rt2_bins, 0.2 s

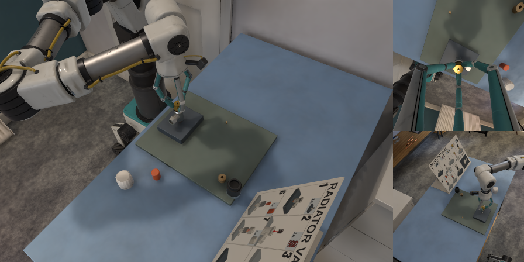R 408 -244 113, 0 0 -100, -8 -100 0, 18, tips 0 -15 198, 14 7 199, -13 8 199. Base. Camera 817 -674 779, -37 46 -81, 82 57 -5

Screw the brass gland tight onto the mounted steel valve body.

0 128 128 127 126 128 47 220 128 128 128 127 129 127 128 128 128 128 128 128
